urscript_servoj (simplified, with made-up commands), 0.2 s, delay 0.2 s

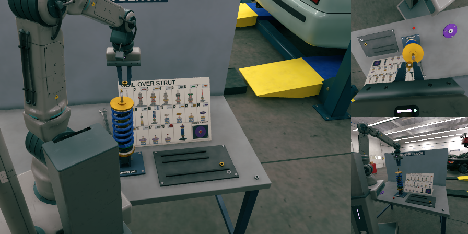R joints 75 1 13 121 -1 58 -30, 226 -323 424, 0 -1 -100, 53 85 -1, 18. Torso joints 590. Base. Camera -647 177 1053, 60 -51 -62, -61 -79 6
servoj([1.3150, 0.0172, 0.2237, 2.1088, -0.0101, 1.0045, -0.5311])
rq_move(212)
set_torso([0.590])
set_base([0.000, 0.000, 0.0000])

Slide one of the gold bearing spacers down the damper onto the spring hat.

servoj([1.2997, 0.0100, 0.2320, 2.1506, -0.0008, 0.9803, -0.5240])
rq_move(226)
set_base([0.000, 0.000, 0.0004])
